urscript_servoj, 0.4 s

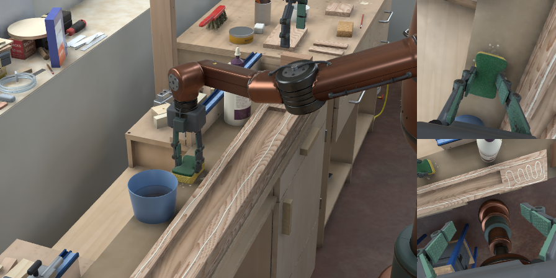R joints 99 41 -80 86 -76 89 -115, 509 -13 1258, 0 0 -100, 0 -100 0, 138. L joints 64 33 -64 53 74 -79 -60, 718 269 957, 0 -1 -100, -100 1 0, 48. Torso joints 586. Camera 1 1770 2021, 34 -79 -51, -92 -39 -2
servoj([1.7209, 0.7155, -1.3902, 1.5060, -1.3204, 1.5448, -2.0079]) # right
rq_move(0) # right
servoj([1.1139, 0.5704, -1.1226, 0.9206, 1.2957, -1.3707, -1.0492]) # left
rq_move(166) # left
set_torso([0.586])

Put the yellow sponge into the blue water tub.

servoj([1.7209, 0.7140, -1.3905, 1.5030, -1.3203, 1.5453, -2.0096]) # right
servoj([1.1116, 0.5662, -1.1241, 0.9130, 1.2963, -1.3672, -1.0527]) # left
rq_move(168) # left
